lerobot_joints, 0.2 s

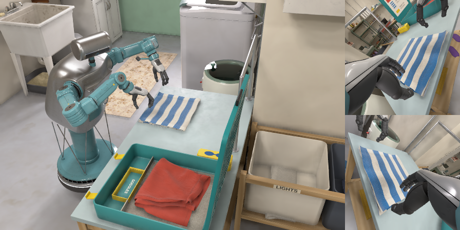R joints 129 51 -82 122 82 -73 45, 554 -136 902, 5 2 -100, 86 50 5, 52, tips 15 13 124, 21 80 125, 4 80 125. L joints 120 50 -71 122 79 -78 44, 553 135 902, 5 -3 -100, -86 50 -6, 52, tips 15 -13 124, 21 -80 125, 4 -81 125. Torso joints 69. Base. Camera 1222 -1502 1893, -28 77 -57, 95 32 -4
{"right_j1.pos": 128.8, "right_j2.pos": 51.2, "right_j3.pos": -81.8, "right_j4.pos": 122.0, "right_j5.pos": 82.0, "right_j6.pos": -72.6, "right_j7.pos": 44.7, "right_grip.pos": 54, "right_thumb_x.pos": 14.6, "right_thumb_y.pos": 13.1, "right_thumb_z.pos": 124.4, "right_index_x.pos": 21.3, "right_index_y.pos": 80.1, "right_index_z.pos": 125.5, "right_middle_x.pos": 4.3, "right_middle_y.pos": 80.0, "right_middle_z.pos": 125.4, "left_j1.pos": 120.1, "left_j2.pos": 49.9, "left_j3.pos": -71.4, "left_j4.pos": 122.2, "left_j5.pos": 79.4, "left_j6.pos": -78.4, "left_j7.pos": 43.9, "left_grip.pos": 54, "left_thumb_x.pos": 14.7, "left_thumb_y.pos": -13.5, "left_thumb_z.pos": 124.3, "left_index_x.pos": 21.1, "left_index_y.pos": -80.3, "left_index_z.pos": 125.0, "left_middle_x.pos": 3.8, "left_middle_y.pos": -80.7, "left_middle_z.pos": 125.2, "t1.pos": 68.7, "forward.pos": 0.0, "left.pos": 0.0, "turn_left.pos": 0.0}

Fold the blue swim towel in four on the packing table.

{"right_j1.pos": 128.5, "right_j2.pos": 51.3, "right_j3.pos": -81.9, "right_j4.pos": 121.6, "right_j5.pos": 81.9, "right_j6.pos": -72.4, "right_j7.pos": 44.4, "right_grip.pos": 54, "right_thumb_x.pos": 14.7, "right_thumb_y.pos": 13.0, "right_thumb_z.pos": 124.4, "right_index_x.pos": 21.2, "right_index_y.pos": 79.8, "right_index_z.pos": 125.5, "right_middle_x.pos": 4.3, "right_middle_y.pos": 80.1, "right_middle_z.pos": 125.4, "left_j1.pos": 120.0, "left_j2.pos": 49.6, "left_j3.pos": -71.6, "left_j4.pos": 121.7, "left_j5.pos": 79.3, "left_j6.pos": -78.3, "left_j7.pos": 43.8, "left_grip.pos": 54, "left_thumb_x.pos": 14.8, "left_thumb_y.pos": -13.2, "left_thumb_z.pos": 124.3, "left_index_x.pos": 21.0, "left_index_y.pos": -80.5, "left_index_z.pos": 125.0, "left_middle_x.pos": 3.9, "left_middle_y.pos": -80.8, "left_middle_z.pos": 125.2, "t1.pos": 68.7, "forward.pos": 15.2, "left.pos": -8.1, "turn_left.pos": 1.3}
